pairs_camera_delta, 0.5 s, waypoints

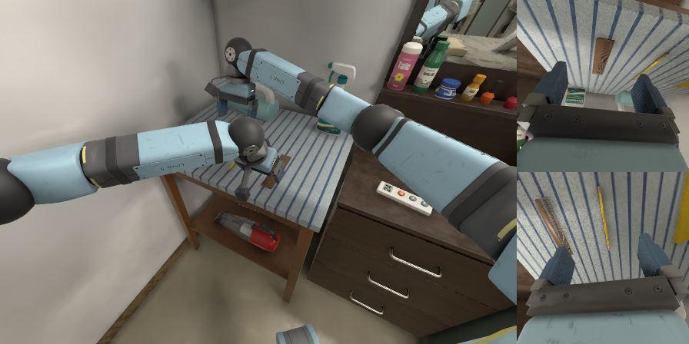R -68 -176 682, -9 82 56, -88 -33 34, 94. L 10 -7 593, 20 37 91, -88 -33 33, 94. Camera 527, 0 -71 -70

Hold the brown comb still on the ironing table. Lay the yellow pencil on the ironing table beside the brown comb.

done
